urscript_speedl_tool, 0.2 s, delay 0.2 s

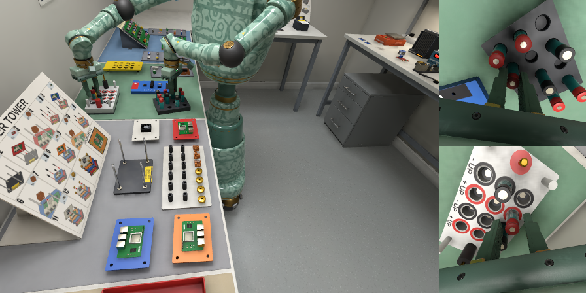R -510 562 960, 0 100 0, -58 0 -81, 32. L -171 564 1032, 0 100 0, -37 0 -93, 17. Base. Camera 1488, 6 65 76, 100 -9 0

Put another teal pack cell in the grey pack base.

speedl(in_tool([0.060, -0.037, -0.168, 0.00, 0.32, 0.00]), a=5) # right
rq_move(181) # right
speedl(in_tool([0.008, 0.012, -0.208, 0.01, -0.07, -0.01]), a=5) # left
rq_move(235) # left
set_base([0.000, 0.000, 0.00])
